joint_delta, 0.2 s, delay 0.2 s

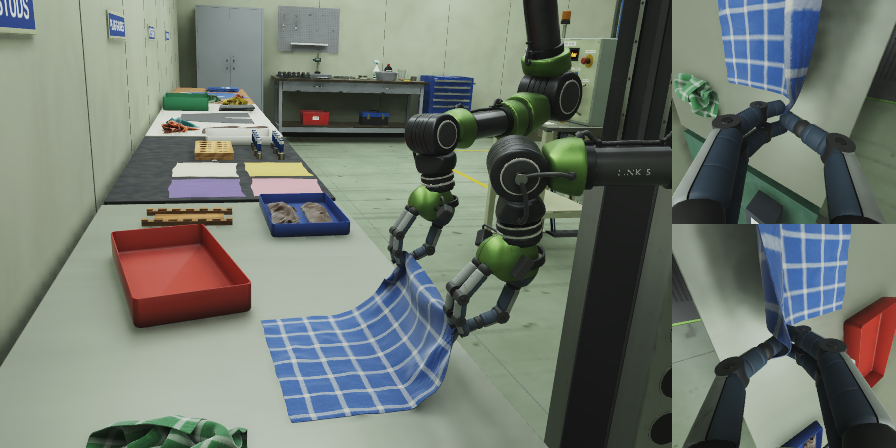R joints -25 -30 116 6 -96 23, 287 -136 946, 47 4 -88, 88 1 47, 0, tips 0 -6 145, 12 2 147, -12 3 148. L joints -21 -32 117 7 -95 19, 285 144 946, 47 -6 -88, -88 -1 -47, 0, tips 0 4 142, 12 -7 145, -12 -1 143. Torso joints 840. Base. Camera 631 849 1316, -21 -94 -29, -98 20 4

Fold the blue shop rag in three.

R479484483520504518500t500523487i500483491m500479489 L484484483519502514500t500487493i500514494m500509495 B500500500
